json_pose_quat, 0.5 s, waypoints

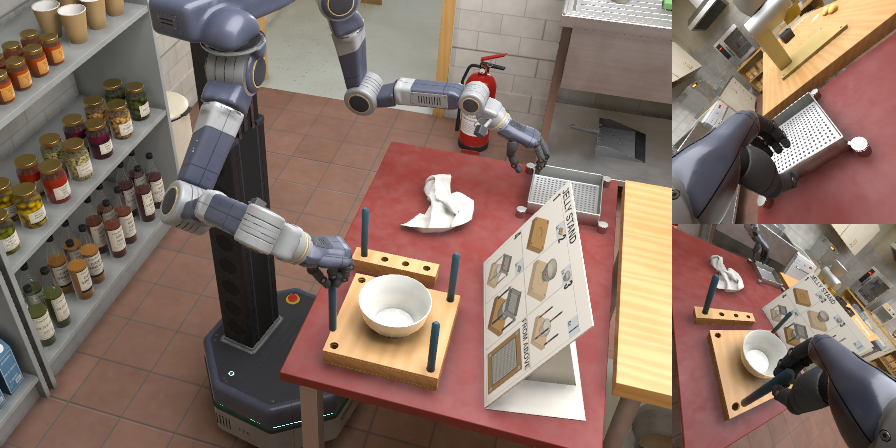R 421 -423 231, 7 11 -99, 56 82 13, 5, tips 16 36 124, 24 60 126, 6 52 124, -10 42 56, -22 42 51. L 593 314 85, 26 5 -96, -95 -18 -26, 32, tips 15 -23 124, 21 -71 125, 5 -70 125, -12 -71 121, -28 -73 109. Base. Camera 916 -1296 1205, -37 67 -64, 88 48 0
{"right": {"position": [0.421, -0.423, 0.231], "rotation": [0.015, 0.297, 0.953, 0.062], "gripper": 0.005, "thumb": [0.016, 0.036, 0.124], "index": [0.024, 0.060, 0.126], "middle": [0.006, 0.052, 0.124], "ring": [-0.010, 0.042, 0.056], "little": [-0.022, 0.042, 0.051]}, "left": {"position": [0.593, 0.314, 0.085], "rotation": [0.102, -0.764, 0.632, -0.085], "gripper": 0.032, "thumb": [0.015, -0.023, 0.124], "index": [0.021, -0.071, 0.125], "middle": [0.005, -0.070, 0.125], "ring": [-0.012, -0.071, 0.121], "little": [-0.028, -0.073, 0.109]}, "base": [0.000, 0.000, 0.000]}

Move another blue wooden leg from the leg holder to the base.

{"right": {"position": [0.421, -0.423, 0.194], "rotation": [0.017, 0.297, 0.953, 0.059], "gripper": 0.000, "thumb": [0.016, 0.051, 0.119], "index": [0.022, 0.049, 0.122], "middle": [0.006, 0.050, 0.123], "ring": [-0.011, 0.042, 0.056], "little": [-0.021, 0.042, 0.051]}, "left": {"position": [0.593, 0.315, 0.085], "rotation": [0.101, -0.764, 0.632, -0.085], "thumb": [0.015, -0.024, 0.124], "ring": [-0.012, -0.070, 0.121], "little": [-0.028, -0.072, 0.109]}}
